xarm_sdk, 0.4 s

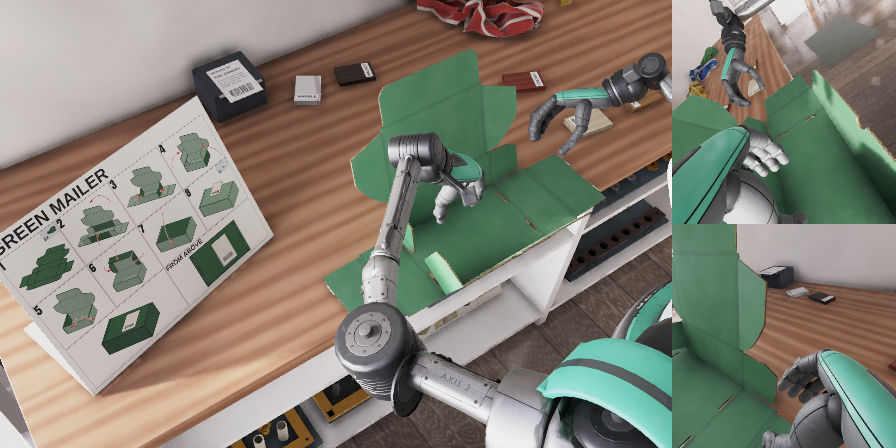R 473 -384 925, -10 66 -74, 99 16 1, 45, tips 15 17 124, 21 77 125, 4 78 125, -13 78 122, -27 79 110. L 467 -98 964, 0 0 -100, 8 100 0, 54, tips 15 -12 124, 21 -82 125, 4 -82 125, -13 -82 121, -28 -85 109. Base. Camera 18 594 1924, 46 -42 -78, -68 -73 -1
right.set_servo_cartesian([472.7, -384.1, 925.0, 179.4, -42.2, 99.5])
right.set_gripper_position(402)
right.move_thumb(14.5, 16.9, 124.2)
right.move_index(21.2, 77.1, 125.0)
right.move_middle(4.0, 77.6, 125.0)
right.move_ring(-12.6, 78.0, 121.5)
right.move_little(-27.4, 79.4, 109.5)
left.set_servo_cartesian([466.6, -97.8, 964.3, 179.8, -0.1, 175.2])
left.set_gripper_position(482)
left.move_thumb(14.9, -12.2, 123.8)
left.move_index(20.6, -81.6, 125.0)
left.move_middle(3.7, -81.7, 125.1)
left.move_ring(-12.7, -82.3, 121.4)
left.move_little(-27.9, -84.6, 109.3)
base.move(0.0, 0.0, 0.0)

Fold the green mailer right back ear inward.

right.set_servo_cartesian([564.9, -378.4, 899.6, 179.9, -45.4, 84.1])
right.set_gripper_position(403)
right.move_thumb(14.6, 16.6, 124.3)
right.move_index(21.1, 77.3, 125.0)
right.move_middle(4.1, 77.7, 124.9)
right.move_ring(-12.6, 78.2, 121.5)
right.move_little(-27.3, 79.6, 109.5)
left.set_servo_cartesian([469.5, -113.2, 899.3, 179.9, -0.2, 175.2])
left.set_gripper_position(481)
left.move_index(20.6, -82.4, 125.0)
left.move_middle(3.8, -82.0, 125.0)
left.move_ring(-12.7, -82.5, 121.4)
